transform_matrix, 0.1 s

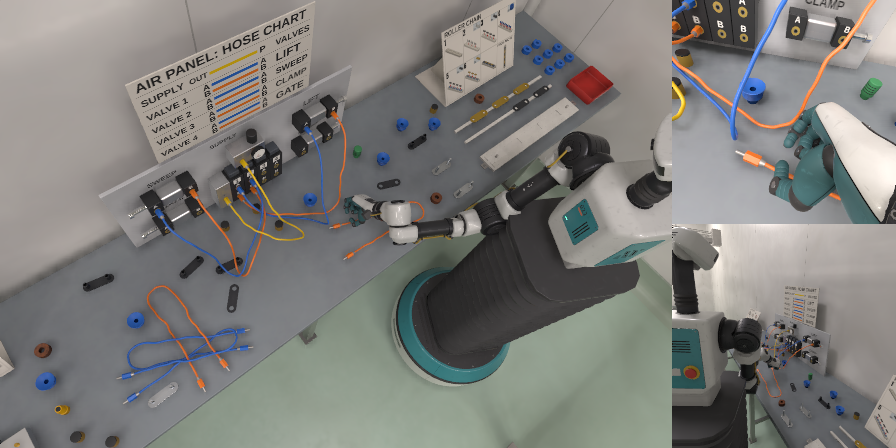R 575 -273 905, 43 10 -90, 23 -97 0, 8, tips 17 31 106, 18 64 108, 6 43 74, -10 40 66, -22 39 59. Base. Camera 889 374 2301, -17 -40 -90, -98 17 11
matrix: 0.875 0.230 0.425 0.575 0.208 -0.973 0.098 -0.273 0.437 0.003 -0.900 0.905; gripper: 0.008; thumb: 0.017 0.031 0.106; index: 0.018 0.064 0.108; middle: 0.006 0.043 0.074; ring: -0.010 0.040 0.066; little: -0.022 0.039 0.059
base: 0.000 0.000 0.000

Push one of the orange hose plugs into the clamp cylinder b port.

matrix: 0.876 0.226 0.425 0.577 0.204 -0.974 0.097 -0.272 0.436 0.002 -0.900 0.901; index: 0.017 0.064 0.107; little: -0.021 0.039 0.060
